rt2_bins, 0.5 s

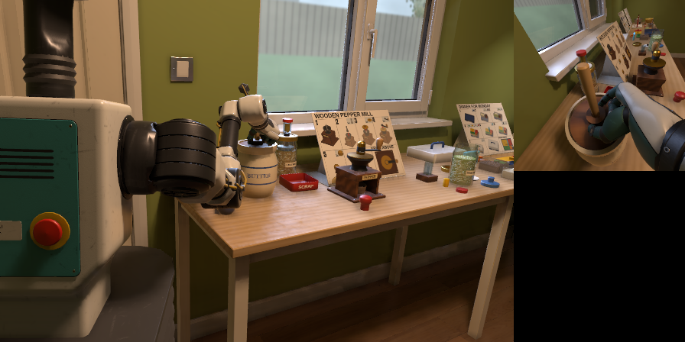R 778 -351 191, 61 29 -74, 45 -89 2, 26, tips 16 19 124, 15 74 126, 7 45 62, -10 43 56, -22 42 51. Base. Camera -515 -254 461, 96 -7 -28, -6 -100 4

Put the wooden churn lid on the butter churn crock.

0 128 128 128 128 128 128 157 127 123 128 128 133 128 128 127 136 128 126 133 128 126 133 128 128 128
